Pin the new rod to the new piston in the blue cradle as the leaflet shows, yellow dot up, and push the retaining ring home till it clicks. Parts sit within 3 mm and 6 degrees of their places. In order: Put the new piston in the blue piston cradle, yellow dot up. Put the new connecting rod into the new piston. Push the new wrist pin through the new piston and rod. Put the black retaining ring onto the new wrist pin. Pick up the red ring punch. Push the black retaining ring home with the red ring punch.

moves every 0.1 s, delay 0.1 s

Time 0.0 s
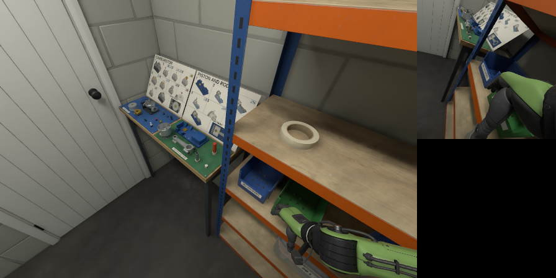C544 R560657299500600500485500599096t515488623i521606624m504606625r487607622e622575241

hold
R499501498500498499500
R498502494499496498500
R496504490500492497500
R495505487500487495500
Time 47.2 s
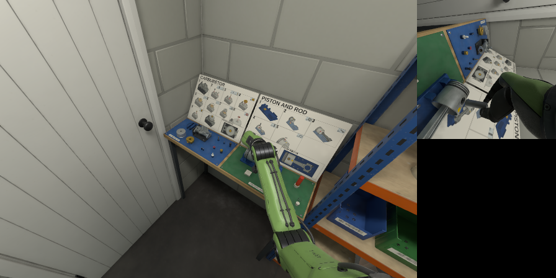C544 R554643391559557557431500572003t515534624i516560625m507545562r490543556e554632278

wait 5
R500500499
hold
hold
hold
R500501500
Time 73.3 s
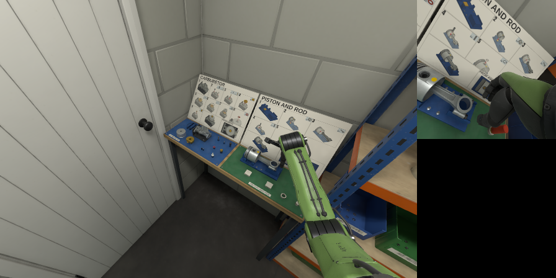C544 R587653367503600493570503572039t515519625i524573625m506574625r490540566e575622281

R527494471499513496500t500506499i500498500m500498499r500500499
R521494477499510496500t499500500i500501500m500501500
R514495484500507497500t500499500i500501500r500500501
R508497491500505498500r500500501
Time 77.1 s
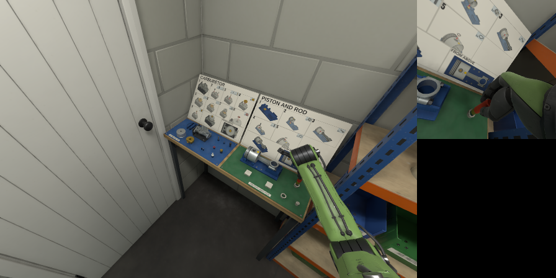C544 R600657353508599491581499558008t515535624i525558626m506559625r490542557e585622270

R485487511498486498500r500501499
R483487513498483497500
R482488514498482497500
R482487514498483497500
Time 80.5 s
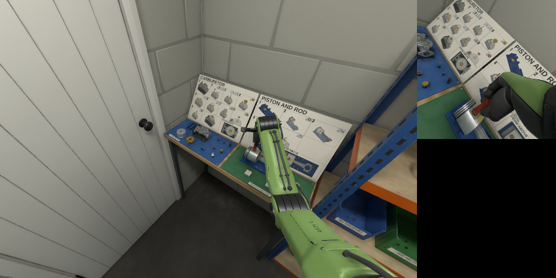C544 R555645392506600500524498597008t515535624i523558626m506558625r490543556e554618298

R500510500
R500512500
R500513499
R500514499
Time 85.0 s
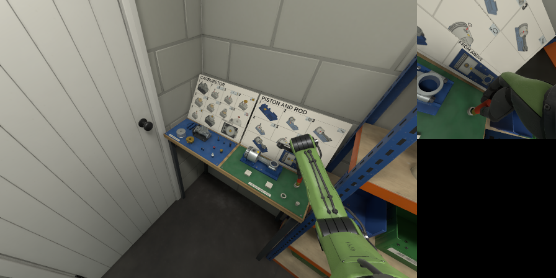C544 R601660356504595470580515559008t515535624i523558625m506558625r490543556e579619281

R500503501
R500502501500499500500
R500501502
R499501501501500500500
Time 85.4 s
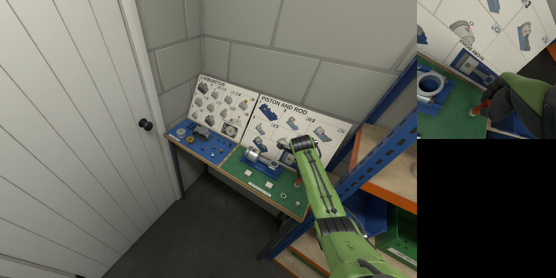C544 R601661356504595470579516559008t515535624i523558625m506558625r490543556e579619282

R499500499503502499500
R499500497505503499500
R500499496506504499500
R500499496506505499500
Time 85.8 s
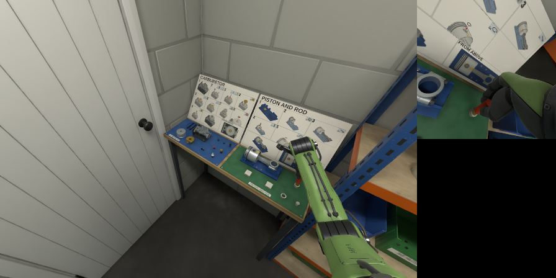C544 R601661356504597475581512558008t515535624i523558625m506558625r490543556e580620280

R500500496507505499500
R500501496507504499500
R499501496506504499500
R499500495506504500500
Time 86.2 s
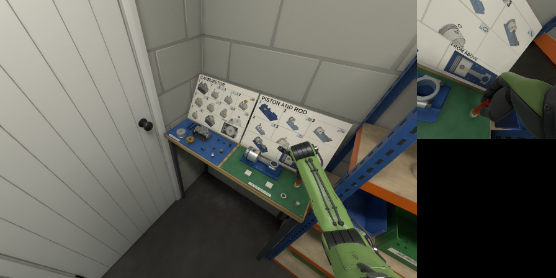C544 R601661354504599484585505553008t515535624i523558625m506558625r490543556e582622275

R500500496506504500500
R500501496506503500500
R500502496505502500500t503528488i498485494
R500503497503501500500
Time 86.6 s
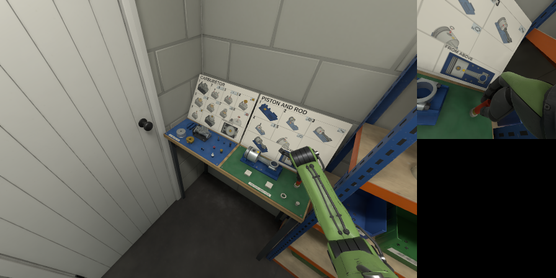C544 R601662353503600493587500549008t515535624i523558625m506558625r490543556e584622270

R500504499
R499503500501499500500
R499502500t503526489i496488495m499487493
R500500500500500500500t502519493i496491497m500490495
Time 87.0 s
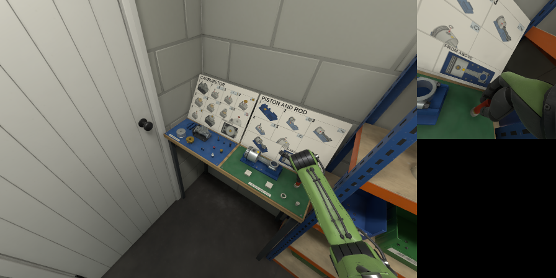C544 R601663352503600495587499549007t514535624i525557625m506559625r490543556e584623268

R500500500m500490495
Rt503520493
Rt502512496i499493497m499493497
Rt500502499i500499499m500499499
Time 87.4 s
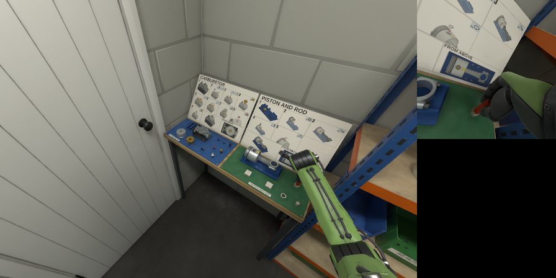C544 R601663352503600495587499549008t514535624i524558626m506559625r490543556e584623268

Rt500499500i500501500m500501500
Rt500498500i500502500m500503500
Rt500497500i500503500m500503500
Rt500494500i500507500m500506500r500499502
Rr500499505
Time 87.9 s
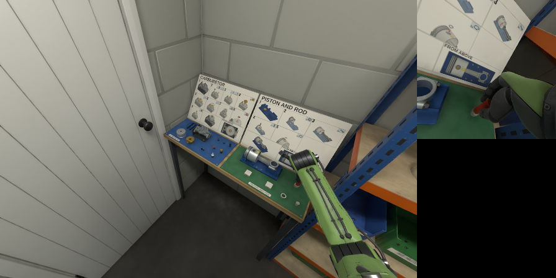C544 R601663352503600495587499549014t514532624i524561626m506562625r490543556e584623268

Rt501497500i499504500r500499505
Rr500499506
Rr500499505
R500499500t500494500i500506500m500506500r500499504
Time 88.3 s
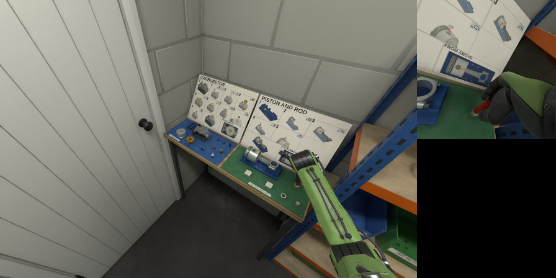C544 R601663352503600495587499549024t515527624i524566626m506567625r490541561e584623268

R500496500t500492500i500508500m500508500
R499492500500500499500r500500501
R499487500500499499500r500500501
R498485500499497498500t500495500i500504500m500504500
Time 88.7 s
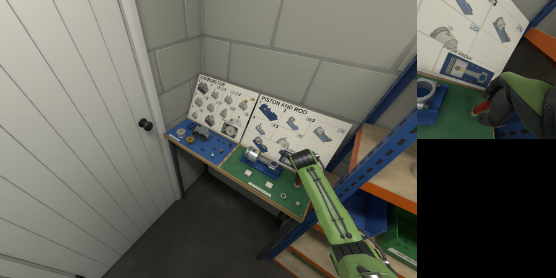C544 R601662352504600495587499549038t515521624i524574626m506574625r490540565e585623268

R496485500498493497500t500489500i500510500m500510500
R494487499497487495500
R491491498497482494500
R489494498497479493500t500498500
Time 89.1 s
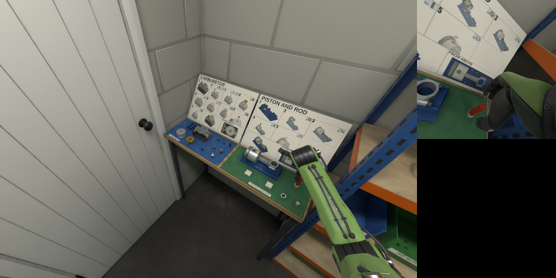C544 R600656352509599493581496558056t515511624i524582626m506582626r490540566e586622268

R488496499496478492500
R488496499496477492500
R487496498496477491500
R486495497496478491500
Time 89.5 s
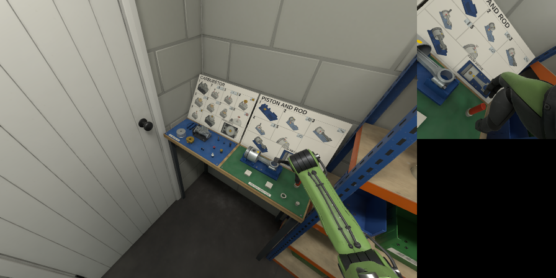C544 R595653351523597493558492581060t515509624i524584626m506584625r490540566e587623263

R486495498497478490500
R486495497497478490500
R486494497498478489500
R485493497498478489500
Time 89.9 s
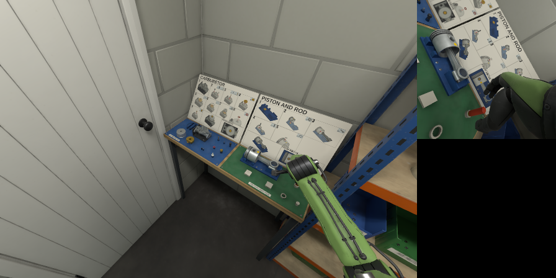C544 R591650350539592499526490596060t515509624i524584626m506584625r490540566e588624258

R485492496498478488500
R484492496499479488500
R484491496499479488500
R484490495499479487500
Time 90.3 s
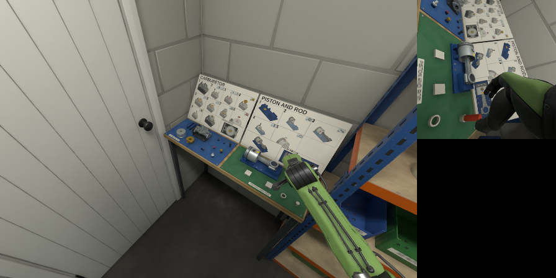C544 R585647349553584512492491599060t515509624i524584626m506584625r490540566e589624253

R483490495500479486500
R483490495501480487500
R485490495501483488500
R488492496501486490500
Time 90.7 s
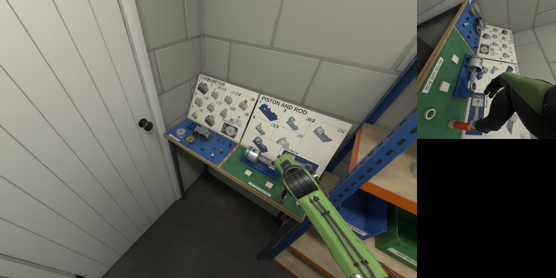C544 R578642348562572530460496592060t515509624i524584626m506584625r490540566e590624248

R491495497501491493500
R494497498501495496500
hold
hold
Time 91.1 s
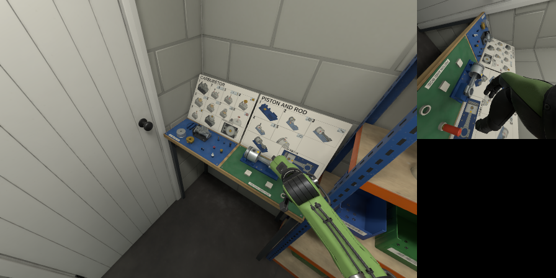C544 R575639347565564541447500585060t515509624i524584626m506584625r490540566e591624246

R500500500500500500500
hold
hold
hold
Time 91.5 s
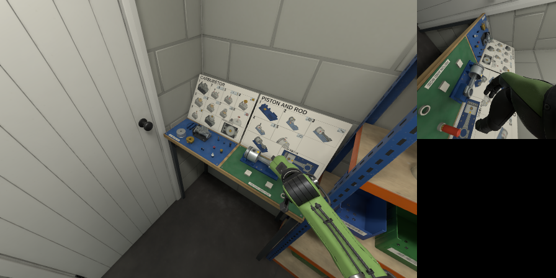C544 R574638347565564541446500584060t515509624i524584626m506584625r490540566e591624246

hold
hold
hold
hold
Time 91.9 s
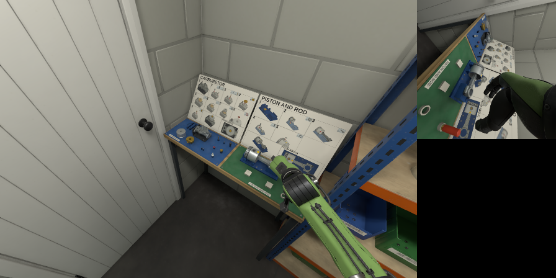C544 R574638347565564541446500584060t515509624i524584626m506584625r490540566e591624246

done
